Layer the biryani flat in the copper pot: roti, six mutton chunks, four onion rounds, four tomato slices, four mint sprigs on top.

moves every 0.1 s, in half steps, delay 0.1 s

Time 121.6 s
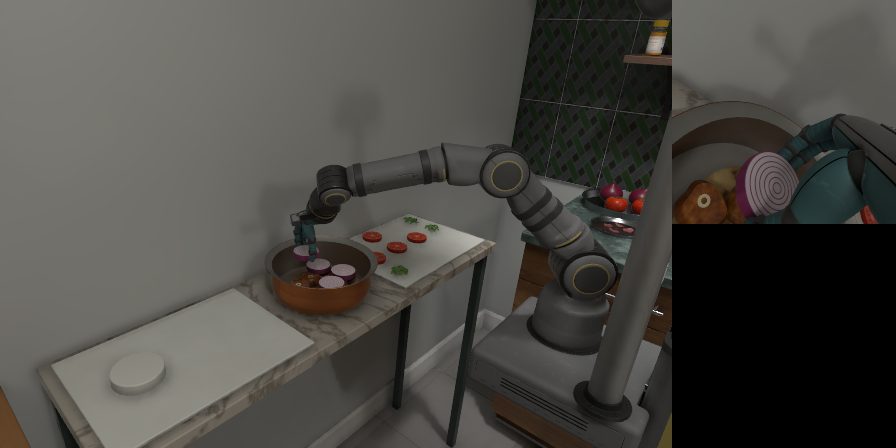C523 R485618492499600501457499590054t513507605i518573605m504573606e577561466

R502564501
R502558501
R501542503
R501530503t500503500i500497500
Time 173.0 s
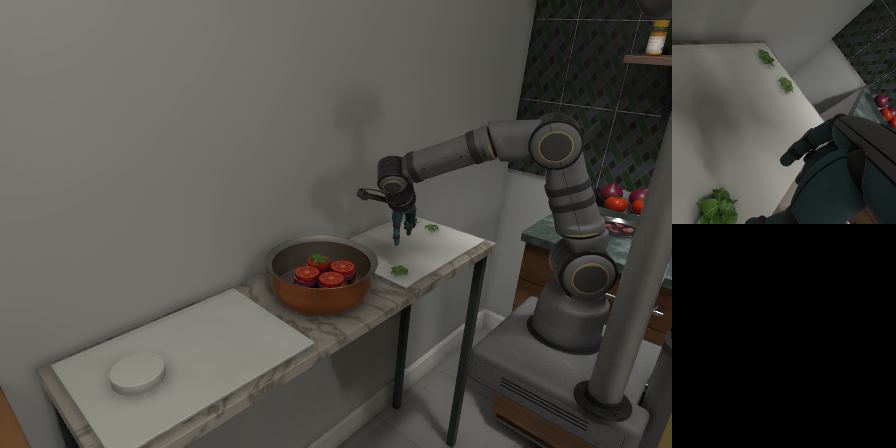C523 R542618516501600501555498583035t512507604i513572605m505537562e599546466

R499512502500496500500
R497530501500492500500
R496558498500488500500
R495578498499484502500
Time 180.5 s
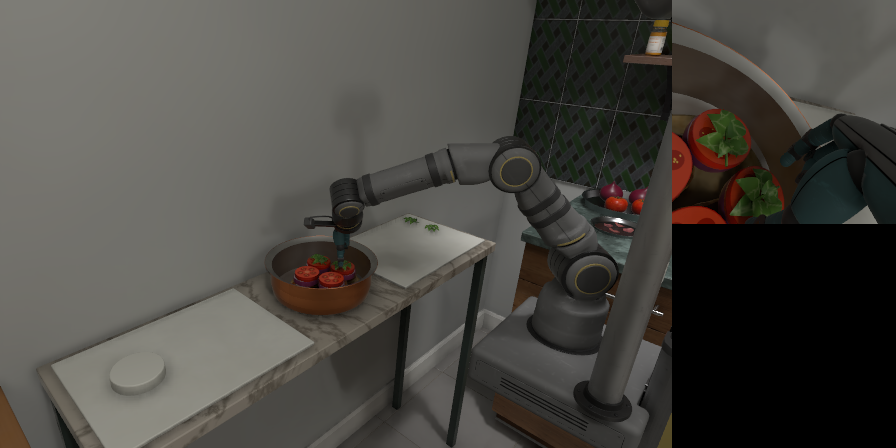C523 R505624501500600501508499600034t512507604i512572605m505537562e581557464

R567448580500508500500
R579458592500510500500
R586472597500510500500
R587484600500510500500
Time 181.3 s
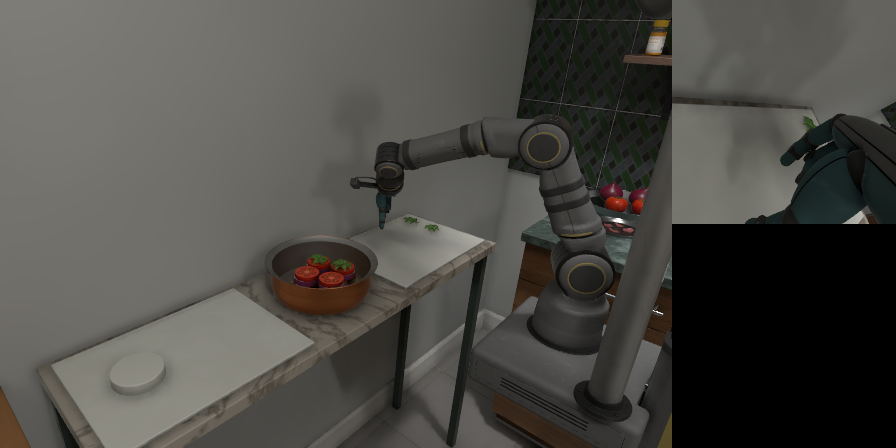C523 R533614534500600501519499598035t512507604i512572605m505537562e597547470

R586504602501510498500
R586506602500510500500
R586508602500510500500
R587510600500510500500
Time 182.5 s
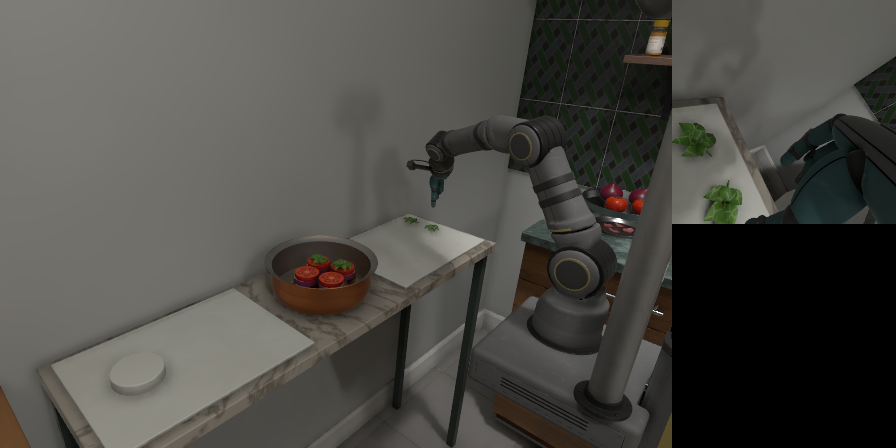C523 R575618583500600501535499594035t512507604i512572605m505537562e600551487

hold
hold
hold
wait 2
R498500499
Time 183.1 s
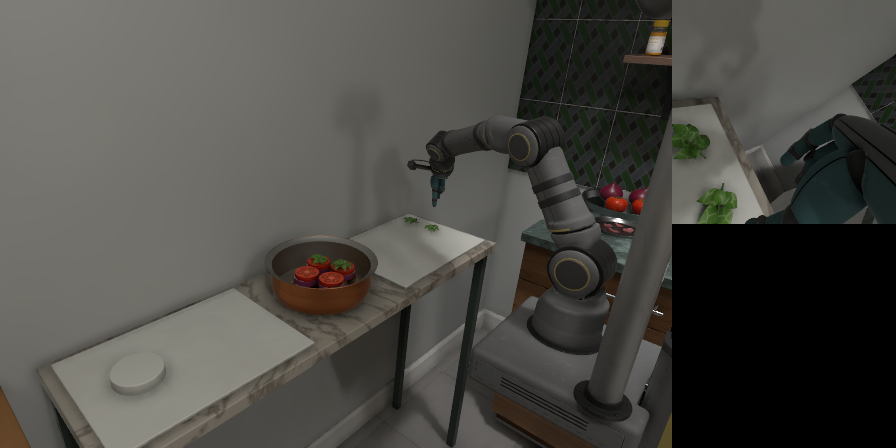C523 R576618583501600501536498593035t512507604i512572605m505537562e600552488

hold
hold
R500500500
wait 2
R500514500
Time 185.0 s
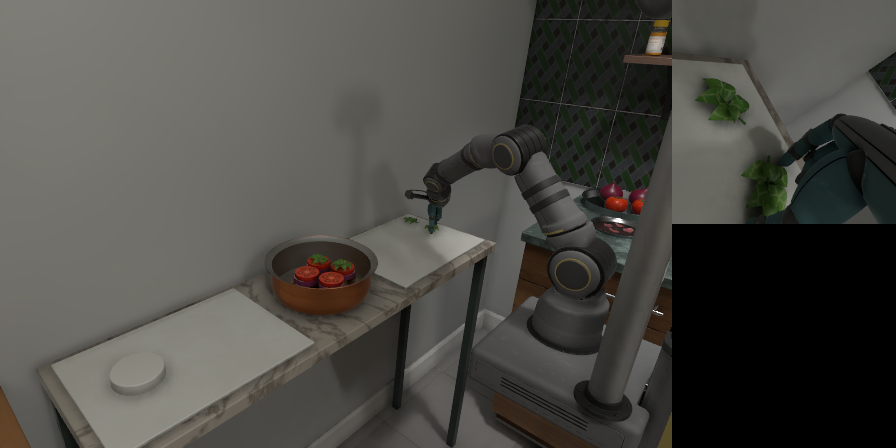C523 R576640583500600501536499593033t512508604i512571605m505537562e594557492

Rt500504500i500495500
Rt500504500i500495500
Rt500504500i500495500
Rt501500500i500499500
Rt501503500i501497500m500500498
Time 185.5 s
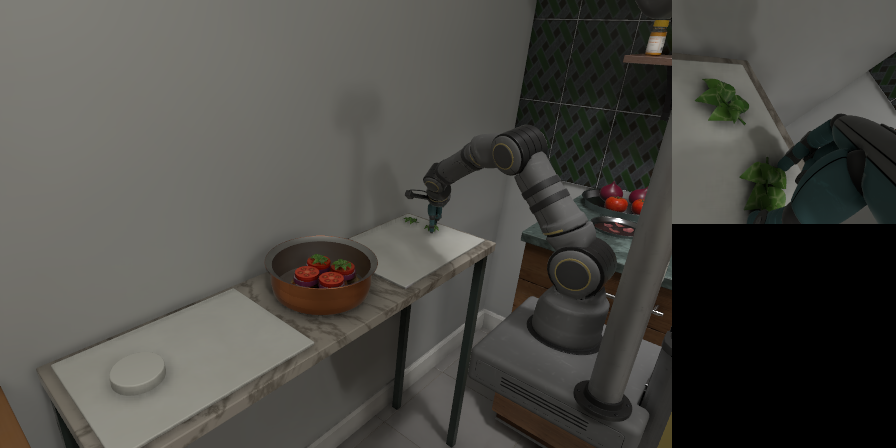C523 R576640583500600501536499593027t513512605i512565605m505537562e594557492

Rm500500497
Rt500505500i501495500
Rm500500497
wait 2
Ri500496499m500500499
hold
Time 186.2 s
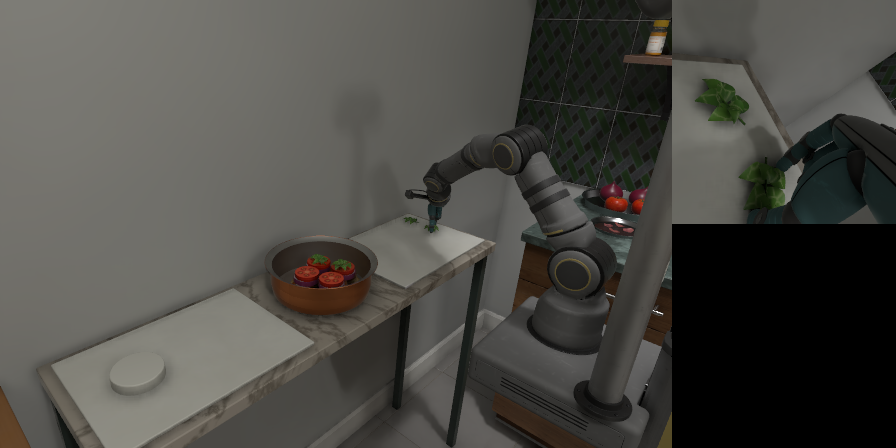C523 R576640583500600501536499593025t513513605i513564606m505537558e594557492

R500488500
R495474496500498500500
R477460472500492500500t500505499i500496500
R458454446500486500500i500496500
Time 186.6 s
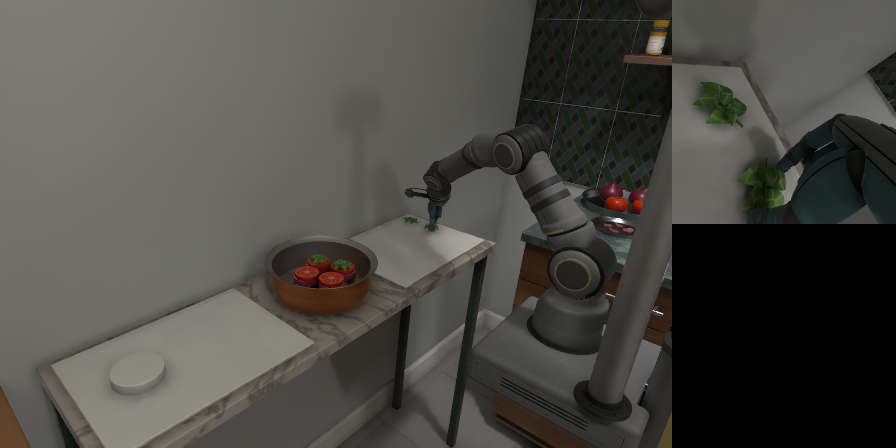C523 R576638583500600501536499593022t513514605i513562605m505537557e595556492

R441454426501482498500t500503499i500497500
R433458415500480500500t500501500i499500500m500500505
R439466425500482500500t500503500i500497500
R465480456500488500500t500503501
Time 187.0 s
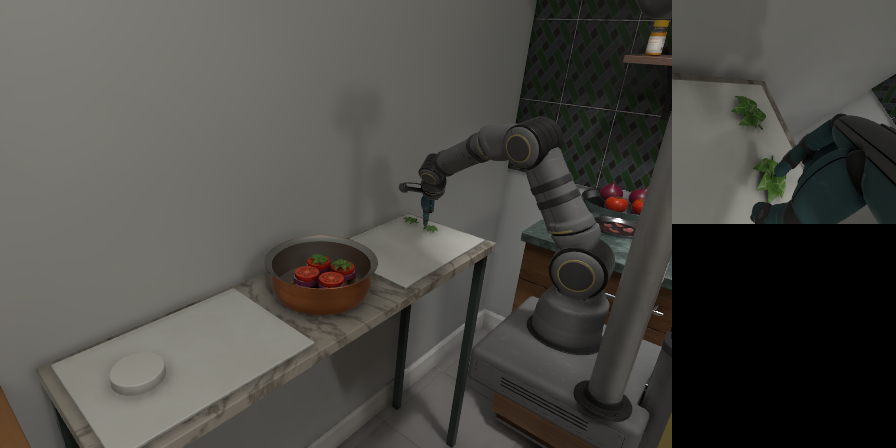C523 R566630571500600502526498596016t513518604i513558605m505537558e597550482

Ri500496500
R500500500t500504500i500496500
Rt500505500
Rt500505500i500496500
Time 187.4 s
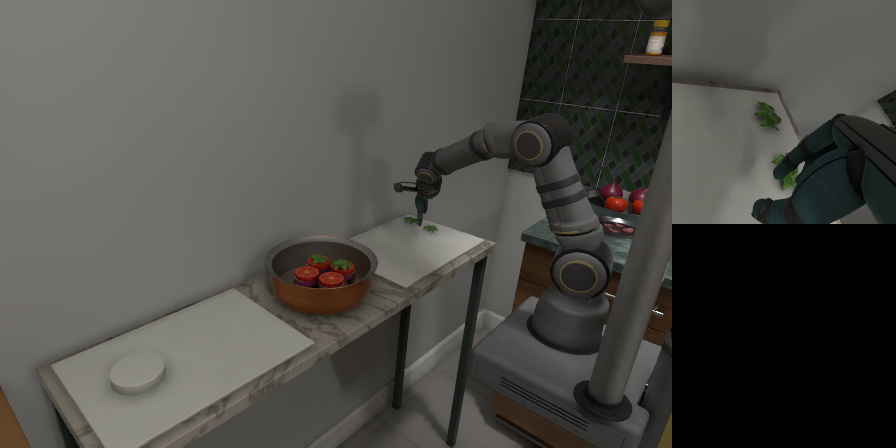C523 R562627565500600502521498598012t513521605i513555605m505537562e599549479

Rt500504500i500496500
Rt499504500i500496500
Rt499505500i500496500
Rt500505500i501496500
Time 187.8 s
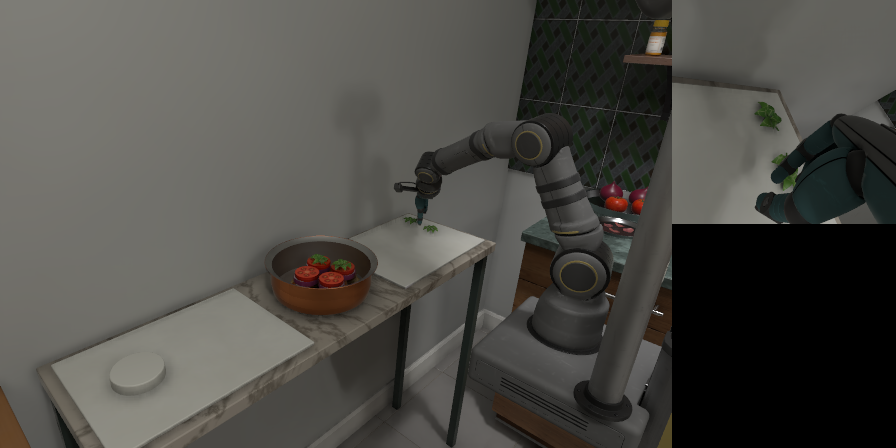C523 R562627565500600502521498598005t513527605i513551605m505537562e599549479

Rt500505500i500496500
Rt500505500i500496500
Rt500499500i500499500
R504496506t500491500i499509500
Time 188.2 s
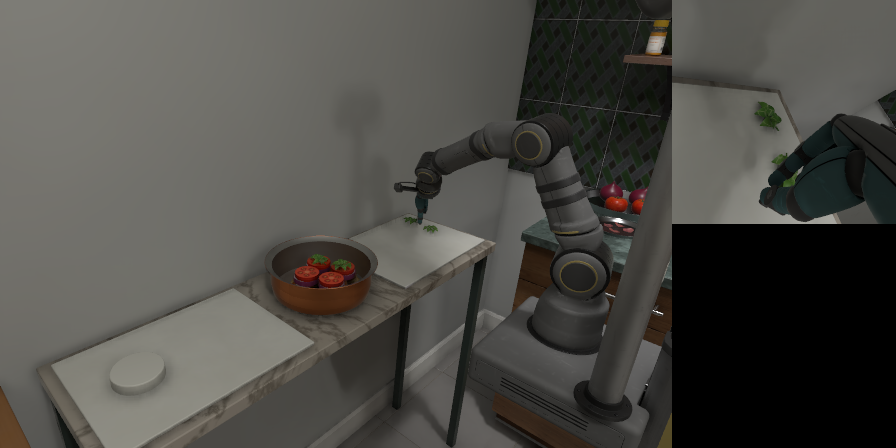C523 R562627565500600502521498598000t513532605i514546605m505537562e599549479

R511490516t500485500i499515500
R525482533500502500500t500482500i499519500
R537472549t500481500i500519500
R546466560500504500500
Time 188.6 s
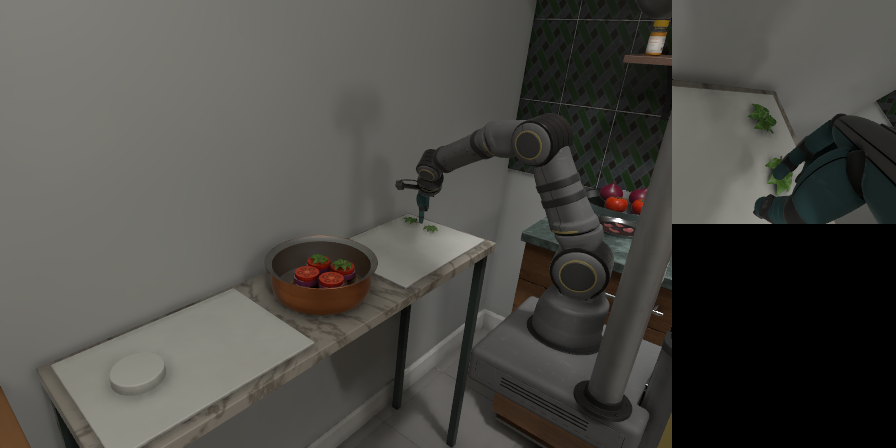C523 R564626568500600502522498598015t513520605i513559605m505537562e599549480

R548464563500504500500
R540470553i500503500
R528480536500502500500
R513490519
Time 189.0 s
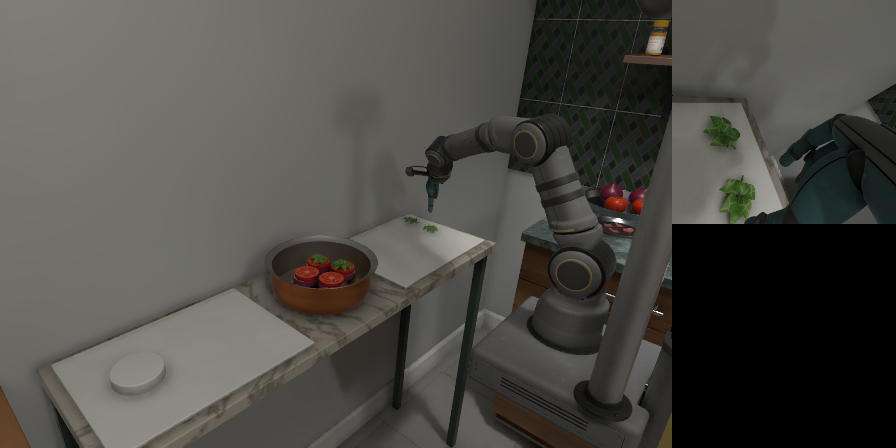C523 R572620579500600501524498597034t513507605i513571605m505537562e601550484

hold
R501498503
hold
hold
R500502500501496498500
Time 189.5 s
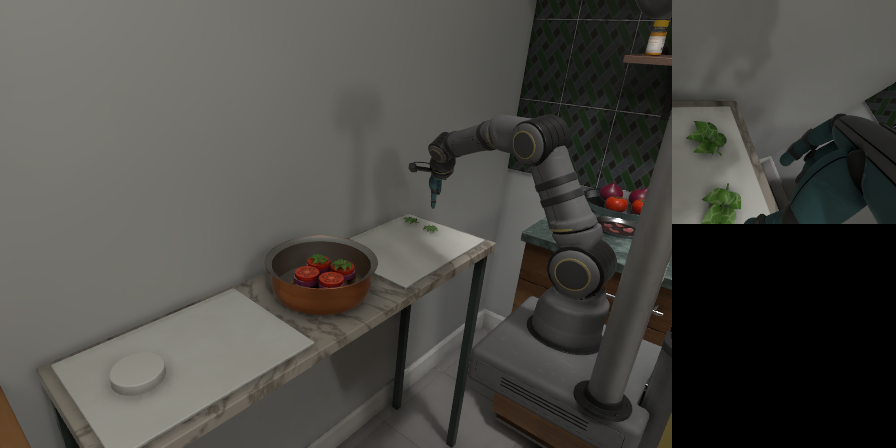C523 R574619581500600501524498597035t513507605i513572606m505537562e601550486

R500504500500488496500
R499508502501478494500
R499512502501470492500
R499518502502464490500
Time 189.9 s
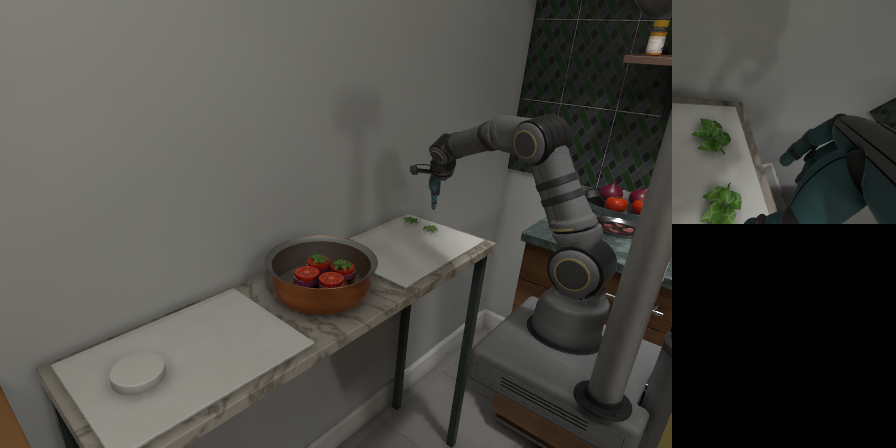C523 R574620581503600502515498599035t513507605i513572606m505537562e602550486

R498520499501460487500
R498520499502458486500
R498520499502458486500
R499520502504458486500
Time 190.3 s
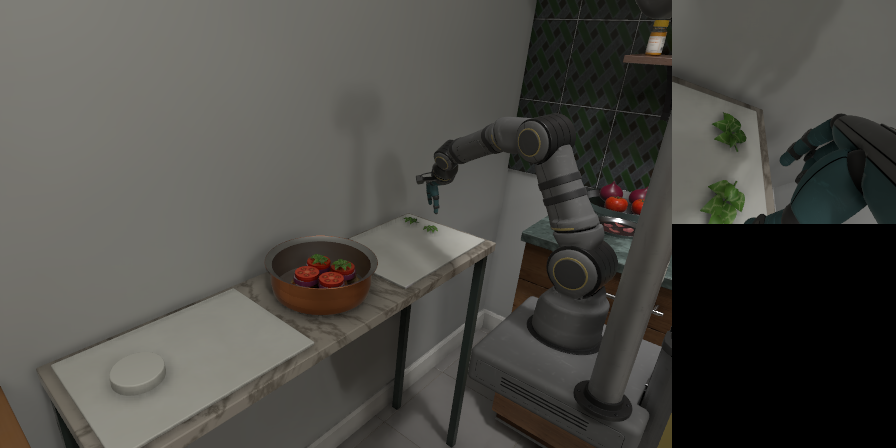C523 R573623581509599504493496600035t513507605i513572606m505537562e604549486

R497518501503458488500
R498518499501458487500
R498520499501458487500
R498520499501458487500
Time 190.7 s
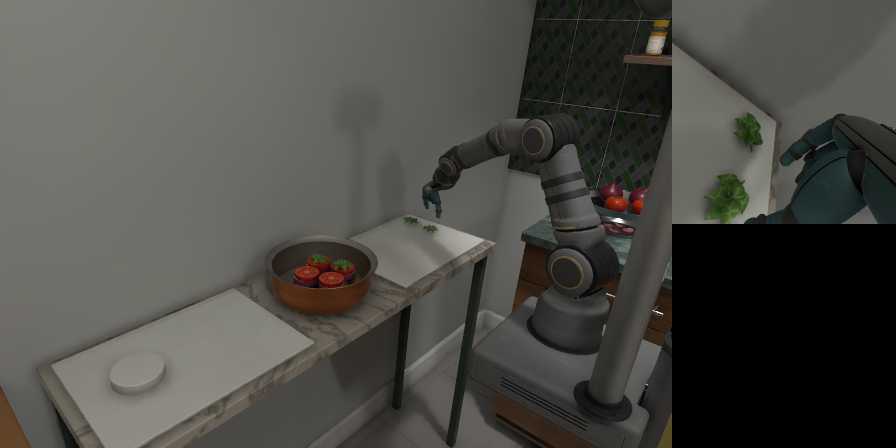C523 R573627581517598510463497593035t513507605i513572606m505537562e606549487

R500524500503462488500
R500540500501474492500
R500558500
R500558500
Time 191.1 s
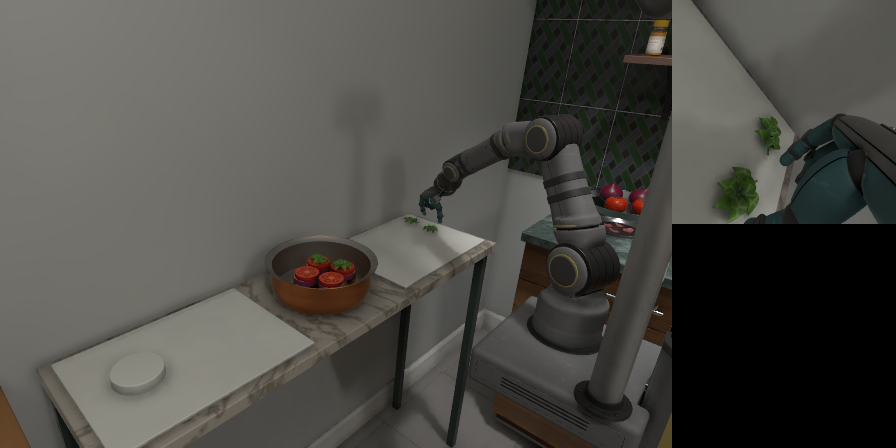C523 R573633581521597516444499583035t513507605i513572606m505537562e609550490

R500544500
R500522500
hold
hold
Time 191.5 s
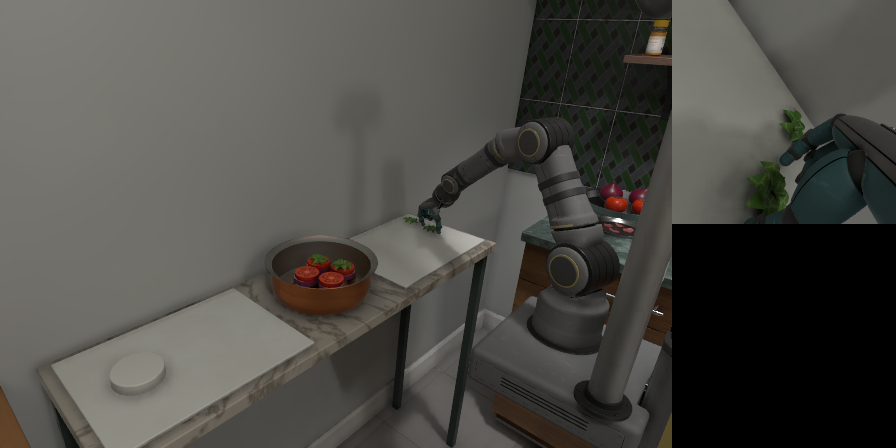C523 R573640581521597516444499583035t513507605i513572606m505537562e607552493

Rt500502500i500498500
Rt500504500i500496500
Rt500504500i500496500
R499500502t500504500i500496500
Rt500504500i500495500
Rt500504500i500495500
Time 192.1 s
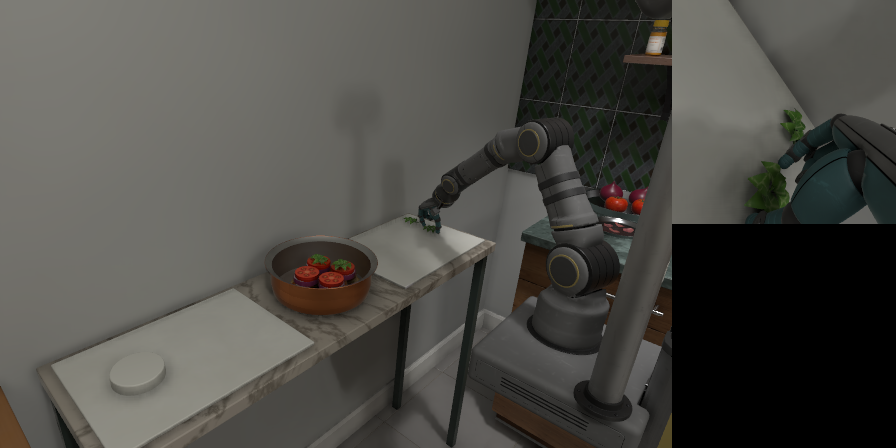C523 R573640581521597515444499583029t513510605i513568606m505537562e607552493

Rt500504500i500495500
Rt500500499i500499500
Rt500504499i500496499m500500499
Rm500500497
Rt500505500i500495499
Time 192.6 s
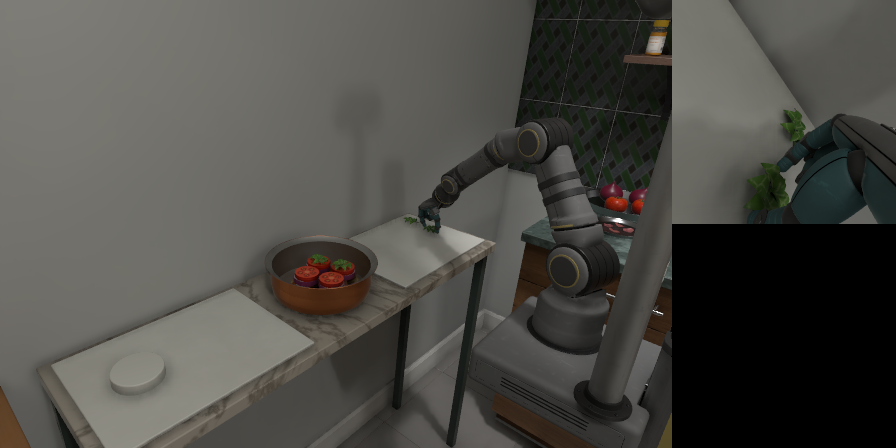C523 R573640581521597515444499583025t513512604i513564606m505537562e607552493

Rm500500497
Rm500500498
Rm500500498
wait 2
R499486497
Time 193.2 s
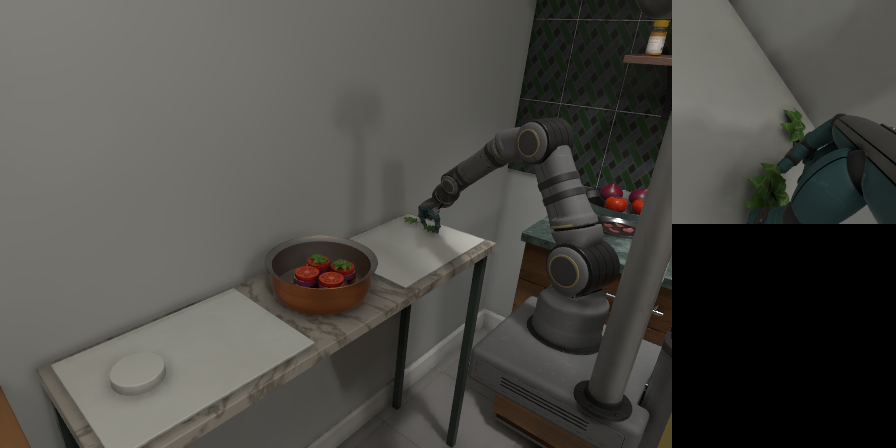C523 R573640581521597515444499583024t512514605i512563605m505537558e607552493

R495470491
R475456467
R452452441
R432452417
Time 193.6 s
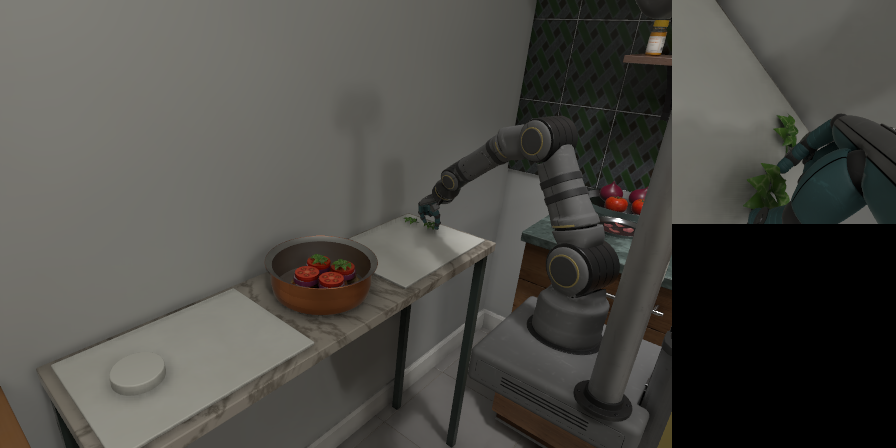C523 R572636579521597515444499583023t513514605i512563605m505537558e607550490

R426454406500502500500
R423456402
R421458401
R421458401500502500500
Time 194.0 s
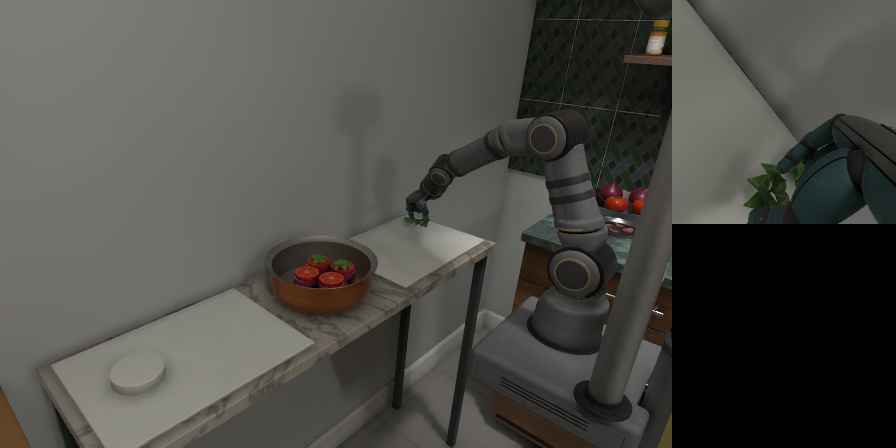C523 R559627563521597516445498583023t513514605i512563605m505537558e606546478

R421460401
R421464401498502499500
R421470401498502499500
R420478401
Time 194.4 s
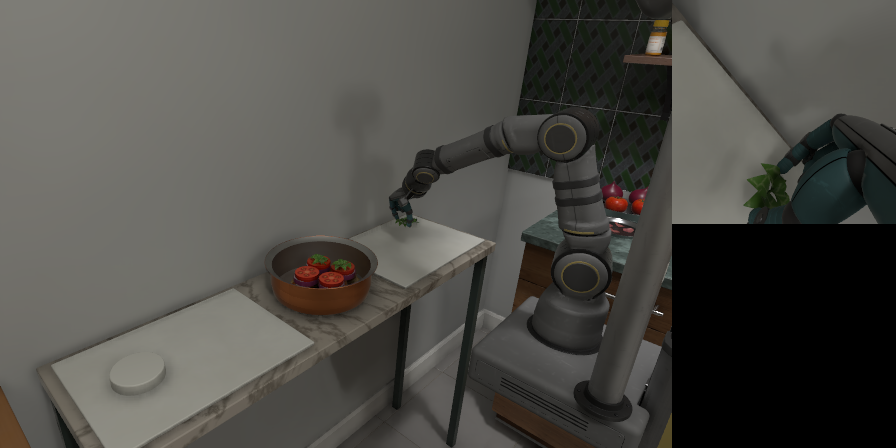C523 R544620544521597516446498584023t513514605i512563605m505537558e607544470

R419486398500502500500
R419494398
R417498397500502500500
R417500397
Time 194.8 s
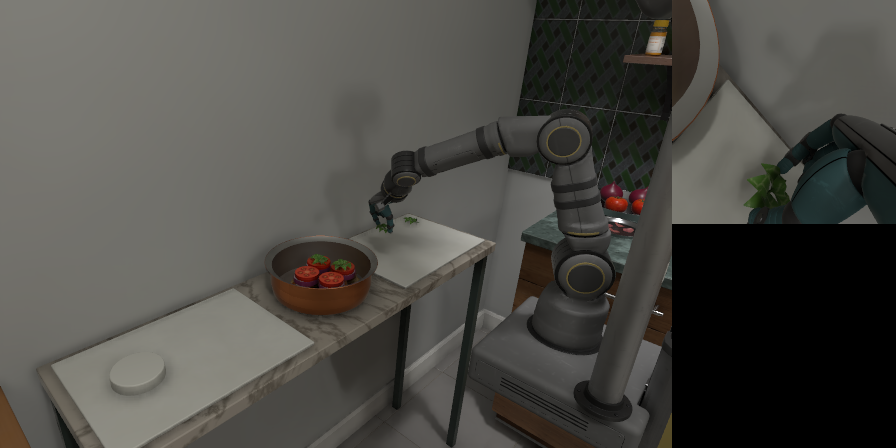C523 R529617525521596515447498585023t513514605i512563605m505537558e603545467

R419500398498502499500
R420500399
R419500398499502502500
R422500400
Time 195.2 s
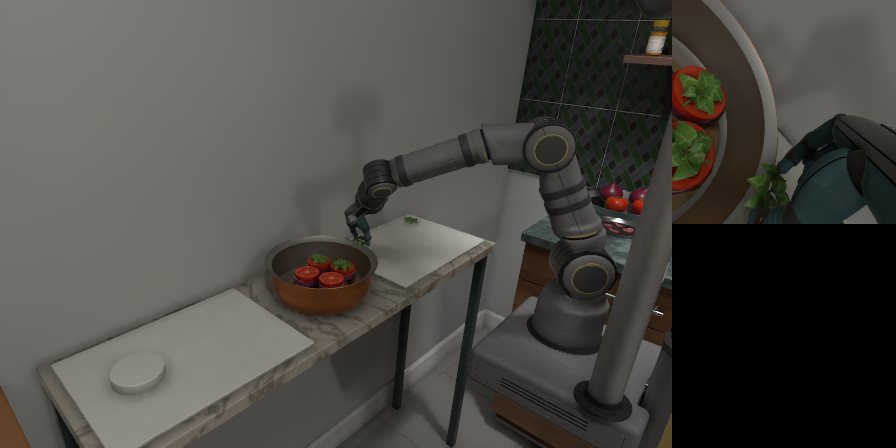C523 R514616506522596515448499585023t513514605i512562605m505537558e594548465

R427500408
R442500428500502500500
R460500452
R482500477
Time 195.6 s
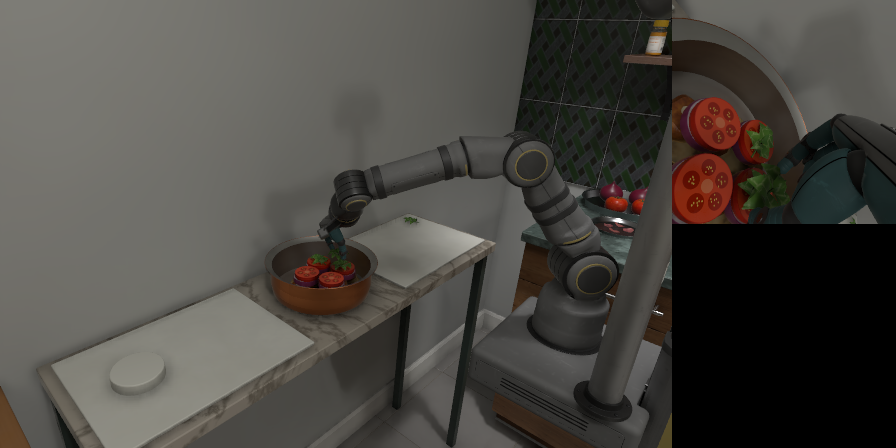C523 R501617489522597515448498586023t513514605i512562605m505537558e583554461

hold
R500498500
hold
hold
hold
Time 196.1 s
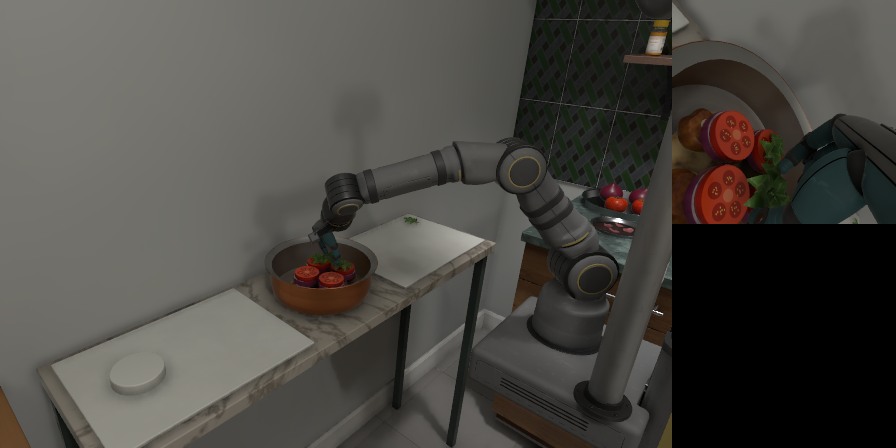C523 R498617485522596515449498586023t513514605i512562605m505537558e581556460

hold
R502498505
hold
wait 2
R501510503
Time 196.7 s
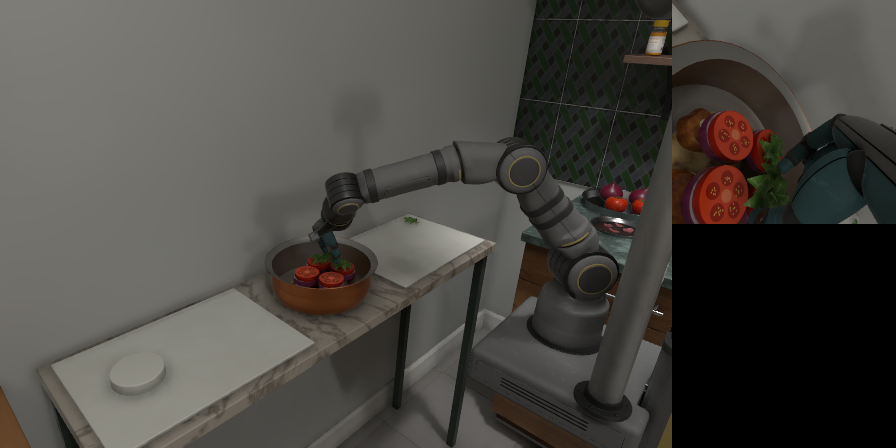C523 R498617486522597515449498586023t513514605i512562605m505537558e581556460

R501524503
R502540501
R502548501t499504499i501496500
R501544503
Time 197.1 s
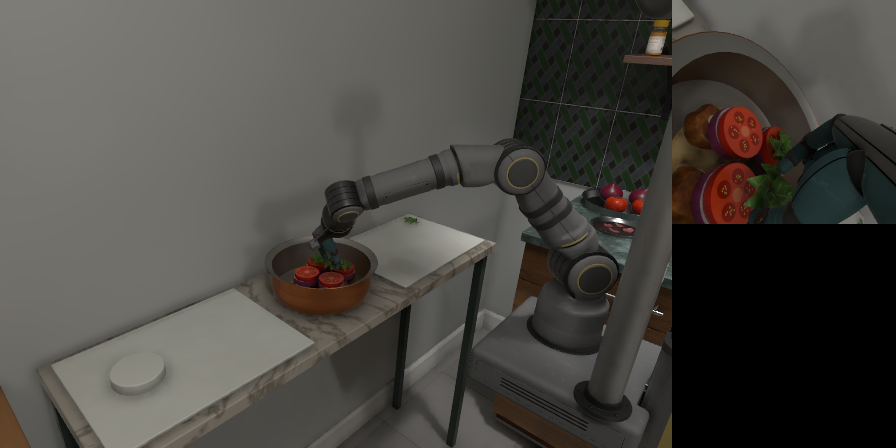C523 R498620486522597515449498586023t513514605i512562605m505537558e580557460

R501534503t500503500i501497500
R501518503t501501500i500499500
R502508501t501499500i500501499
Rt500498500i499502500
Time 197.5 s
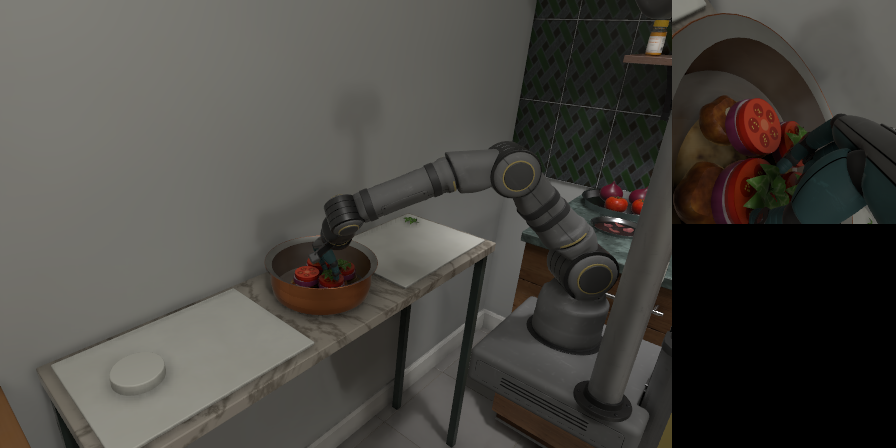C523 R498627486522596515449498586023t512514604i513562605m505537558e579558460

Rt500498500i499502500
Rt500497500i499503500
R501498503t500494500i500507500m500500502
Rm500500503
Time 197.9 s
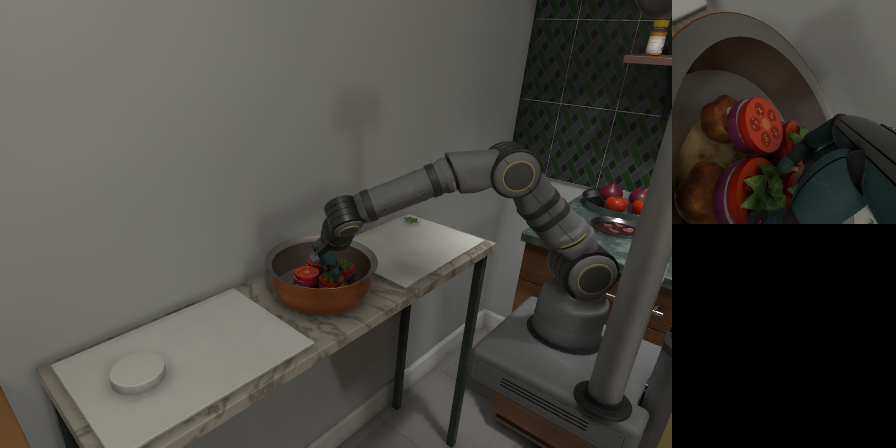C523 R498628486522597515449498586027t512511604i512565605m505537558e579558460

Rm500500504
hold
hold
Rm500500501
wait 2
R503486503
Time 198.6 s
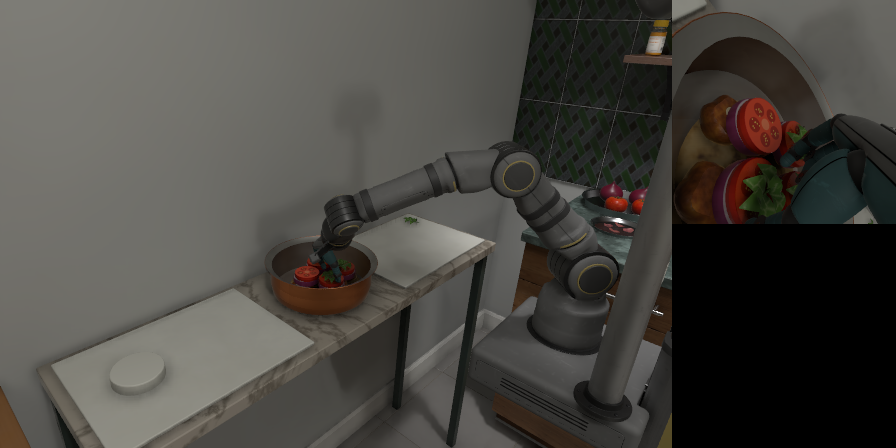C523 R498627486522597515449498586035t512507604i512571605m505537562e579558460

R507472510i500501500
R521464536497498501500
R536464566497496503500
R551470593496496505500
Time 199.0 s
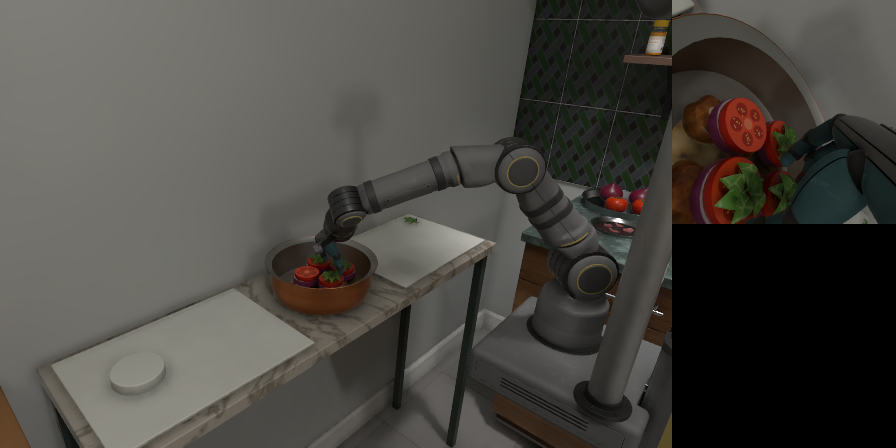C523 R500623489521597514448499586035t512507604i512572605m505537562e581556461

R559474603495494506500
R563480609495494506500
R565480610495494506500
R564484612498496505500
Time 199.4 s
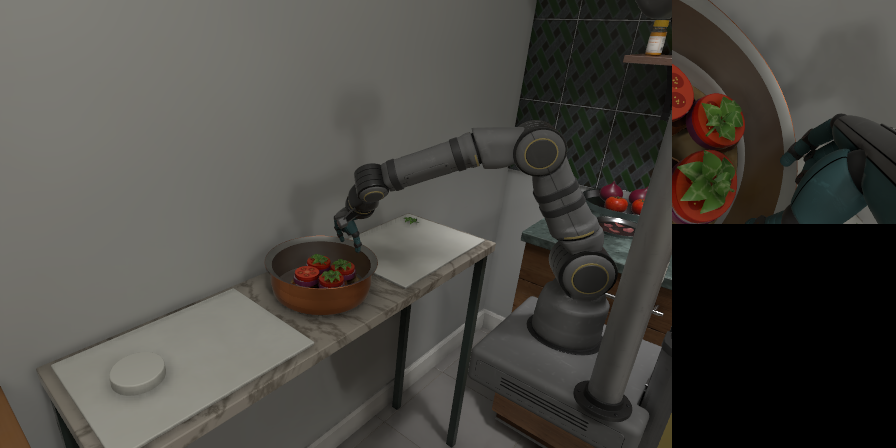C523 R511619508517598512445499584035t512507604i512572605m505537562e592549466

R563488609498496505500
R562492611495494506500
R562496611495494506500
R564498612495494506500
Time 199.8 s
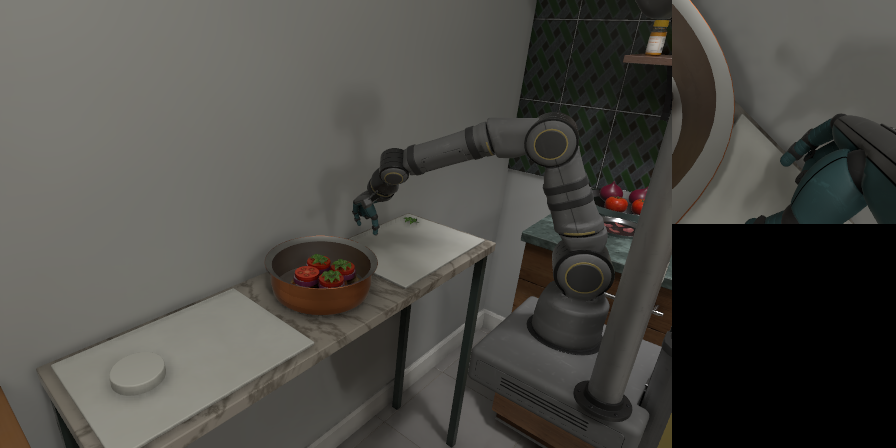C523 R522617528513599510442499582035t512507604i512572605m505537562e600546470

R564498612498496505500
R562500611498496505500
R562500611495494506500
R562502611495494506500
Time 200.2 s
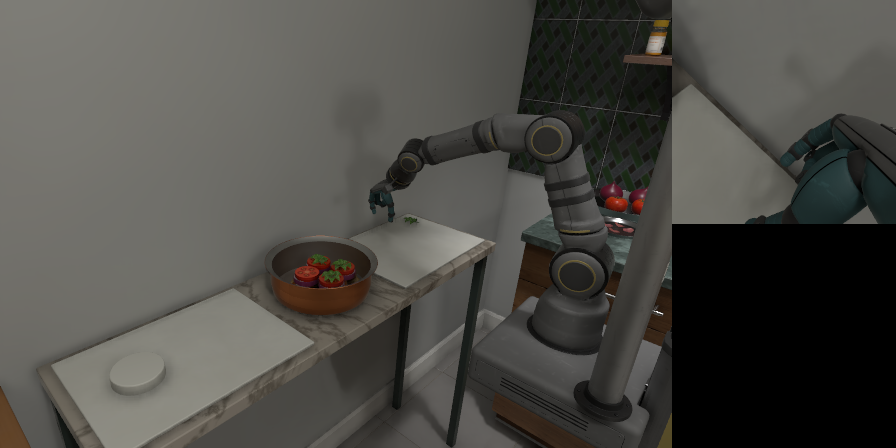C523 R533617549509599508440499580035t512507604i512572605m505537562e603546475

R564502612495494506500
R562504611498494505500
R563504609498494505500
R563504609498494505500
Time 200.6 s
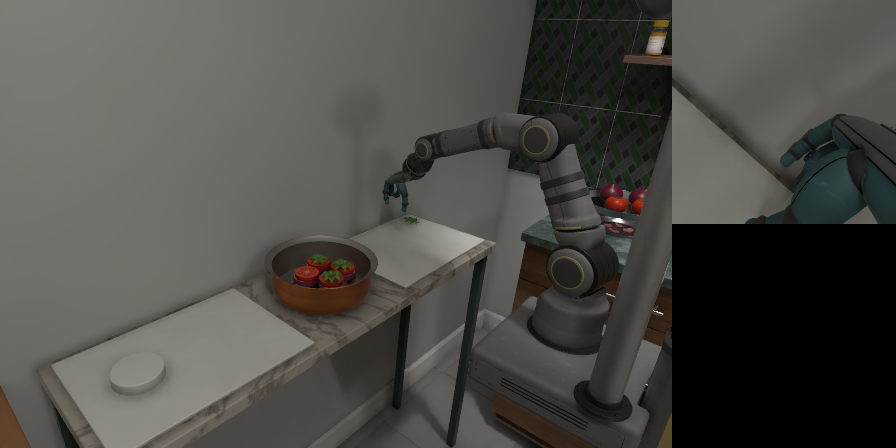C523 R545617569505600505437499578035t512507604i512572605m505537562e605549485

R563504609497494507500
R560504606495494506500
R555504597496494505500
R543502576498496504500
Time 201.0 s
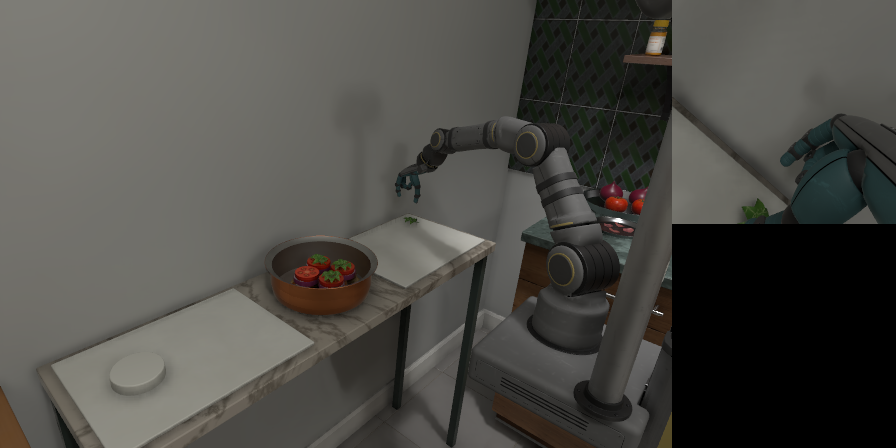C523 R556618589501600502434499575035t512507604i512572605m505537562e608556499

R530502551500498504500
R513500525
R505500509
hold
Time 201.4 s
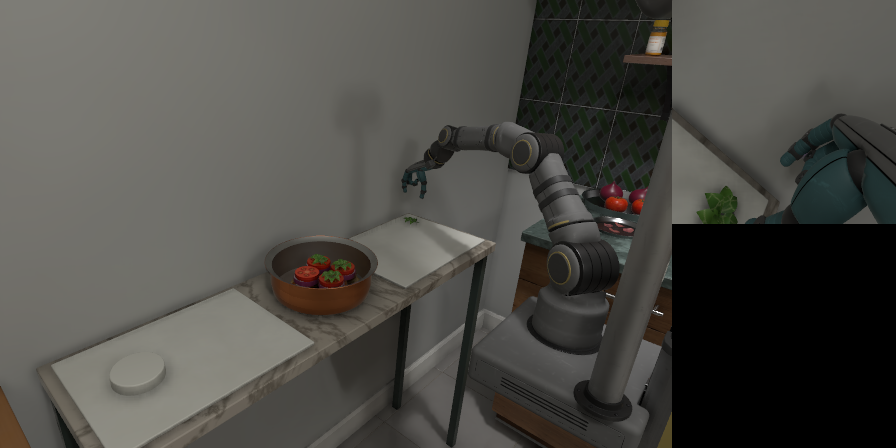C523 R561618597499600501433498574035t512507604i512572605m505537562e610563507

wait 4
R498500499
hold
hold
hold
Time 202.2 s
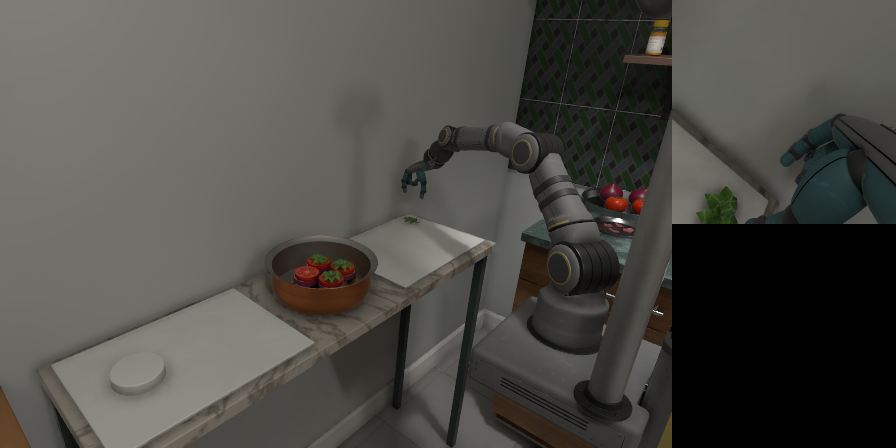C523 R561618597499600501433498574035t512507604i512572605m505537562e610563507

R500512500
R500530500
R500558500e507512514
R499578502
